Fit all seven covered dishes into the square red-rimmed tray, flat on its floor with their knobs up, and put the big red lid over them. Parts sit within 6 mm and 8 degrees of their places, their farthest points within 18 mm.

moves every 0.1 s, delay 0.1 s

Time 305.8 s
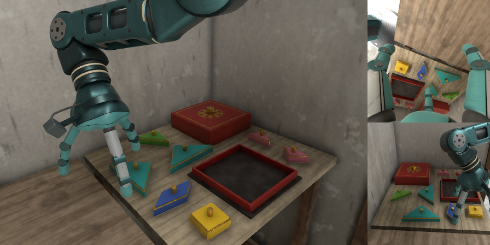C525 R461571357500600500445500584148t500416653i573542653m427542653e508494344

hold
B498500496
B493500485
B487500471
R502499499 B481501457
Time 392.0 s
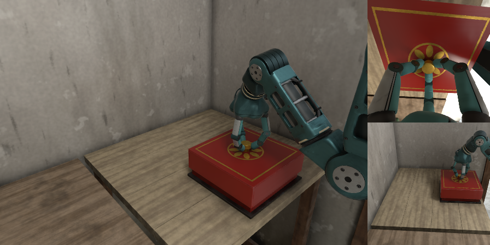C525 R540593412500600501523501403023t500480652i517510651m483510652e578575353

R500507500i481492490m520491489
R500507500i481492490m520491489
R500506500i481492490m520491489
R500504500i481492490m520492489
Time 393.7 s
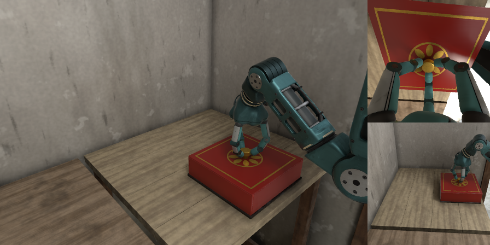C525 R540597412500600501523501403029t500476652i519511652m481511652e580575351

R500481500499500500500t500485500i514508500m486508500
R500479501t500485500i515508500m486508500
R500480500t500490500m490506500
R500483500
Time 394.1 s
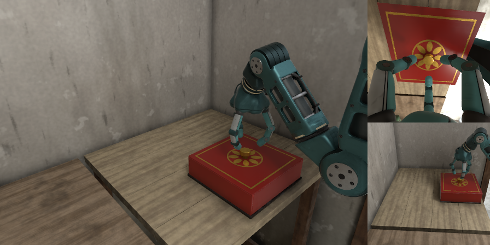C525 R540589412500600501523501403062t500460653i534519652m466519652e576575356

R500486500
R501492500
hold
hold
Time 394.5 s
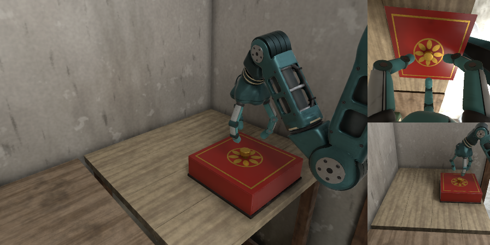C525 R540584412500600500523500403069t500457653i537522652m463521652e572574360

hold
hold
hold
hold
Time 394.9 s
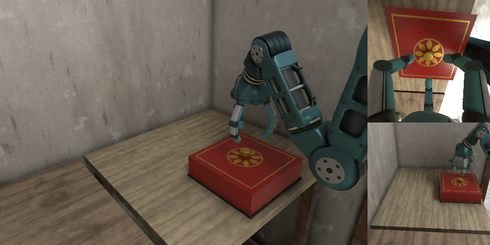C525 R540584412500600500523500403069t500457653i537522652m463521652e572574360

hold
hold
hold
hold
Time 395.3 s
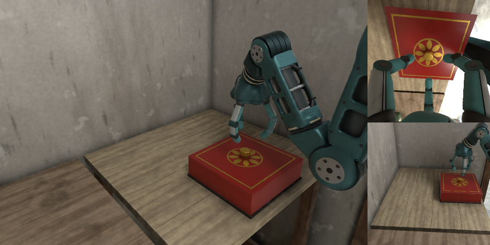C525 R540584412500600500523500403069t500457653i537522652m463521652e572574360

done
